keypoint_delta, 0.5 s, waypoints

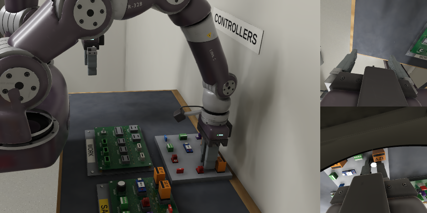R 159 507 740, 0 100 -1, 20 -1 -98, 21. L -216 394 1106, -1 100 0, 29 0 -96, 94. Base. Camera 540, 3 43 90, 100 -7 0

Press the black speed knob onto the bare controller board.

R446466525504501479496501520 L500500500500500500500500500 B500500500
